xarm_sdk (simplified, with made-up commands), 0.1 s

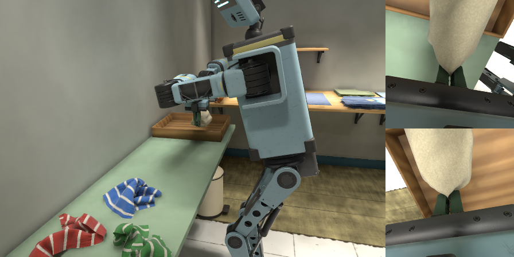R 330 -297 118, 1 6 -100, 100 0 1, 4. L 332 -114 119, 0 -5 -100, -100 0 0, 5. Base. Camera -36 1179 548, 28 -91 -32, -96 -28 -3
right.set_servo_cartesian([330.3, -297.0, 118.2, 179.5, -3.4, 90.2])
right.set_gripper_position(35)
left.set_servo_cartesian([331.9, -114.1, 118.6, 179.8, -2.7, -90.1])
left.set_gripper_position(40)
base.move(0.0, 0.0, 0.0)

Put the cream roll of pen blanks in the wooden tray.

right.set_servo_cartesian([330.5, -297.2, 118.5, 179.5, -3.4, 90.1])
right.set_gripper_position(0)
left.set_servo_cartesian([331.8, -114.0, 119.2, 179.8, -2.7, -90.1])
left.set_gripper_position(0)
base.move(0.0, -3.6, 0.0)
